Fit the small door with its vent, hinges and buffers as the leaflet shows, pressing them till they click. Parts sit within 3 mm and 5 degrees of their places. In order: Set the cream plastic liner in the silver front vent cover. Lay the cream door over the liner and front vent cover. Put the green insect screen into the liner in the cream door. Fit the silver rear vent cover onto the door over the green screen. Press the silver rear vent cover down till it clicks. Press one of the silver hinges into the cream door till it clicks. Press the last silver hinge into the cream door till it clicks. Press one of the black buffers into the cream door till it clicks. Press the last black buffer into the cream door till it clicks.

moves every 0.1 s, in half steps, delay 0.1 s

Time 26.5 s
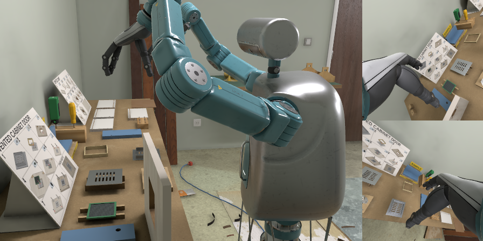C517 R481542599499600500402499520096t515488623i521606624m504606625e543542637 L464534488499600500598501481096t515512623i521394624m504394625e501533428

R496464500e493476489 L496464500500500498500e495476514
R496478502500500498500e491488491 L496478502e493488513
Re487502491 L496494502e489506513
R498500500
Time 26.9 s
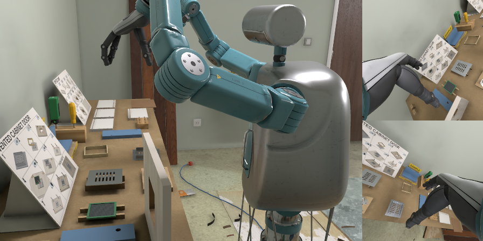C517 R481536599500600500402500519096t515488623i521606624m504606625e541537634 L463528488500600501598500480096t515512623i521394624m504394625e500528431

hold
hold
hold
hold
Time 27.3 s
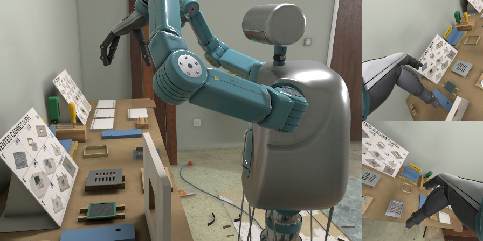C517 R480536599500600500402500520096t515488623i521606624m504606625e540538634 L463528488500600500598500480096t515512623i521394624m504394625e499529432

Lt500501499i500498499
Lt500508497i500491496m500495498
Lt499515492i500485491m500486492
Lt500520487i500479485m500484489
Lt501517487i500484488m500485489
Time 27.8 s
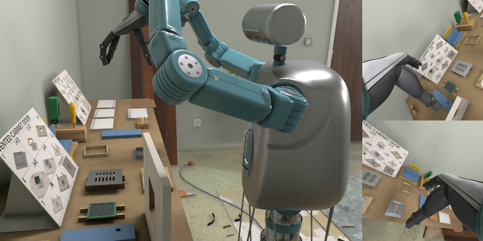C517 R480536599500600500402500520096t515488623i521606624m504606625e540537634 L463528488500600500598500480096t515520620i521387621m504388623e499529432

Lt499510491i500490491m500491492
Lt500504495i500495495m500492493
Lm500495496
Lt500499500i500501501m500499500
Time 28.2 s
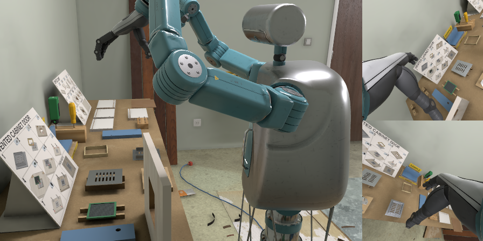C517 R480536599500600500402500520096t515488623i521606624m504606625e540537634 L463528488500600500598500480096t515536607i521371608m504373610e499529432

L498504496t500494506i500508507m500508507
L493510491t500488510i500512510m500512510e505500488
L482520483t500489509i500512509m500512509e512500473
L474532474t500491506i500506505m500506504e517506460
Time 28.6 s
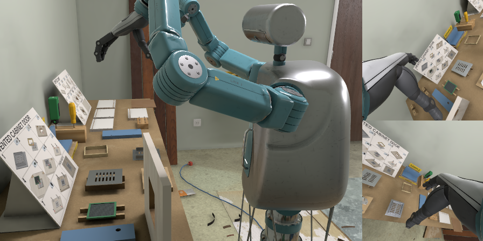C517 R480536599500600500402500520096t515488623i521606624m504606625e540537634 L462529488500600500598500480096t515530612i521377613m504377615e499530431

L467550465t500496503i500504502m500502500e522512450
L460562457t500485505i500515504m500508501e525520444
L456568454t500504497i500501500m500501501
R500500500 L458572456t500504498
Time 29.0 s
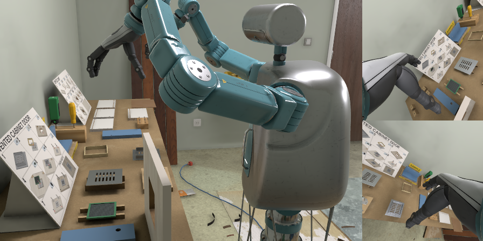C517 R480536599500600500402500520096t515488623i521606624m504606625e540537634 L456539481500600500598500480096t515519619i521388620m504385619e504532421

L460576457t500495501i500500501m500500501
L460576459t501474507i499516505m500509502
L465570465t500501500i500498500m500499500
L471560470t500511496i500492497m500496499
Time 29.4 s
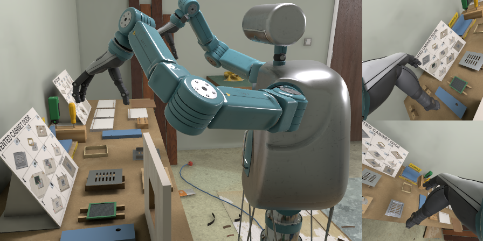C517 R480536599500600500402500520096t515488623i521606624m504606625e540537634 L447554472500600500598500480096t515511621i521393622m504388621e506541413

L480546478
L487532485
L493516493
hold
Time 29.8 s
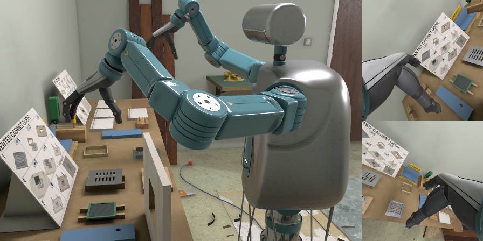C517 R480536599500600500402500520096t515488623i521606624m504606625e540537634 L442564467500600500598500480096t515521618i521385619m504385620e508546410

L500500500
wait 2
B500500499
B502498493
B506494481
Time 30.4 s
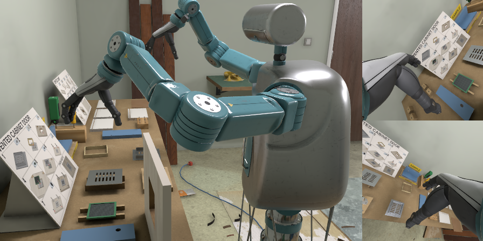C517 R480536599500600500402500520096t515488623i521606624m504606625e540537634 L442565467500600500598500480096t515522618i521385619m504385620e508547410

B510489468
B514485457
B517482447
B519479439
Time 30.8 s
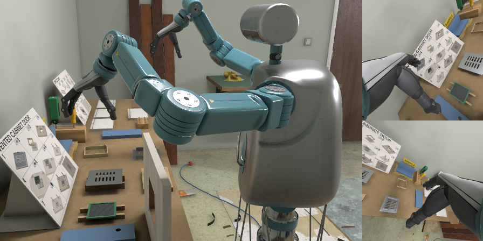C517 R485536614500600500404500528096t515488623i521606624m504606625e548537643 L435565485500600501596500472096t515522618i521385619m504385620e496547422

B520477432
B522475427
B522474424
B522474424
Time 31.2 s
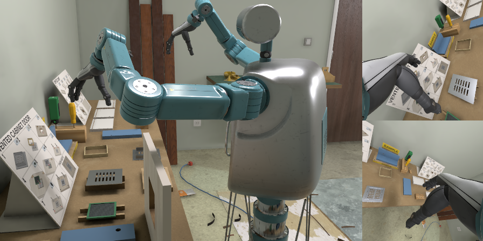C517 R498536641500600500410500544096t515488623i521606624m504606625e568537661 L427565522500600500590500456096t515522618i521385619m504384620e473547456

B522475426
B521476430
B519478436
B517481444
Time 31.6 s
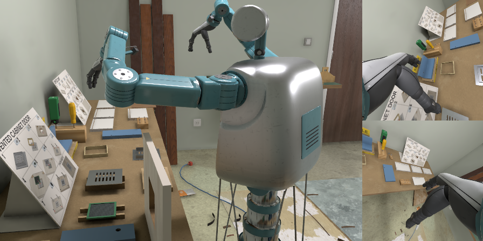C517 R526536675500600500425500566096t515488623i521606624m504606625e595537675 L427565579500600500575500434096t515522618i521385619m504384620e456547497

B514485453
B511489464
B508492476
B504496489
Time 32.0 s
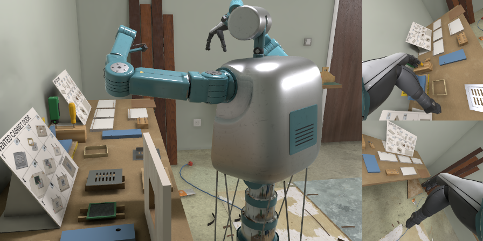C517 R545536692500600500435500576096t515488623i521606624m504606625e614537681 L433565611500600500565500424096t515522618i521385619m504384620e450547525

hold
hold
hold
hold
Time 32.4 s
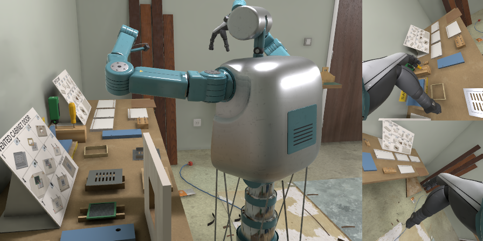C517 R548536694500600500437500577096t515488623i521606624m504606625e616537682 L434565615500600500563500423096t515522618i521385619m504384620e449547529

hold
hold
hold
L494510501500502500500
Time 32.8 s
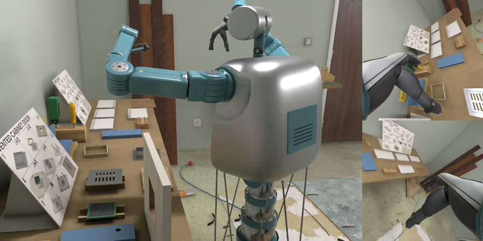C517 R548536693500600500437500577096t515488623i521606624m504606625e616537682 L434565615500600500563500423096t515522618i521385619m504384620e449547529

L488522499500504500500
L478542498500508500500
L470560497500512500500
L464576497500514500500
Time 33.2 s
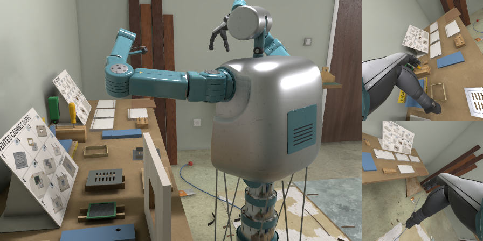C517 R548536694500600500437500577096t515488623i521606624m504606625e616537682 L432570615500600500561500421096t515522618i521385619m504384620e449549528

L460584498500516500500
L458590498500518500500
L455594496500518500500
L457596496500518502500
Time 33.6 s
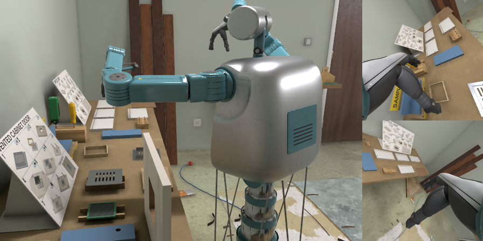C517 R548536694500600500437500577096t515488623i521606624m504606625e616537682 L424587614501600500551500414096t515522618i521385619m504384620e449556524

L458596498500518502500e502526500
L458596498500518500500
L460596498500518500500
L462596497500518500500
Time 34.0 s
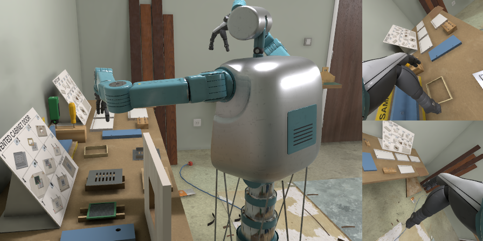C517 R548536694500600500437500577096t515488623i521606624m504606625e616537682 L415607614500600500539499408096t515522618i521385619m504384620e450562525

L464590497500518502500
L468582497500516502500
L472572499500514502500
L480552500500510500500
